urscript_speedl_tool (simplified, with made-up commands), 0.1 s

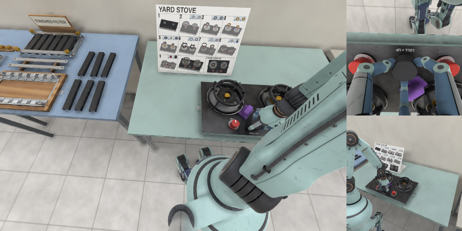R 407 589 216, 0 100 0, -85 0 53, 45, tips 0 -29 145, 27 16 146, -27 16 145. Base. Head -17 66. Camera 664, 0 91 41, 100 0 0

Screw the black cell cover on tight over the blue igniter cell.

speedl(in_tool([0.000, 0.000, 0.000, 0.00, -0.01, 1.95]), a=5)
rq_move(201)
set_thumb([0.000, 0.000, 0.000])
set_index([0.000, 0.000, 0.000])
set_middle([0.000, 0.000, 0.000])
set_base([0.000, 0.000, 0.00])
set_head([0.00, 0.00])
